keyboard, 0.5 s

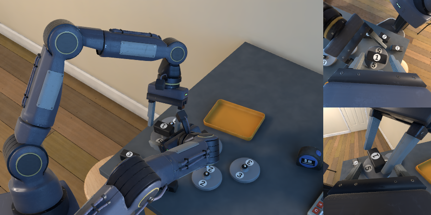R -115 1194 1082, -52 48 70, 80 0 59, 89. L -118 1156 1089, -20 86 -46, -92 -1 40, 74. Camera 2162, -8 70 71, 99 11 0

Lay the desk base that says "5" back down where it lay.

R> x16 L> s1 e8 x27
